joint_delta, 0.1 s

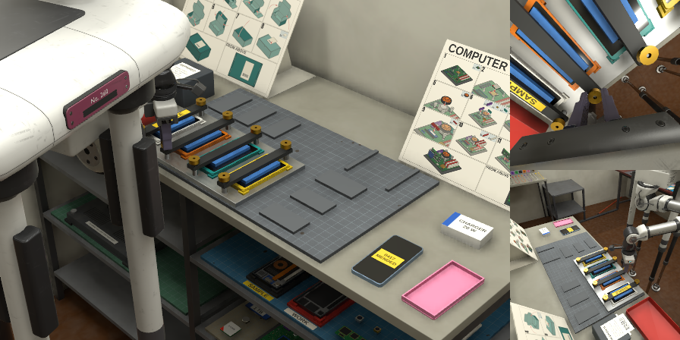R joints -84 101 97 128 85 77 3, 594 138 919, 0 0 -100, -71 -71 0, 23. Torso joints 671. Base. Camera -774 -891 1929, 73 42 -54, 49 -87 -2

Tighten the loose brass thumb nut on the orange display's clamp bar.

R500495497500503505679490 B500500500
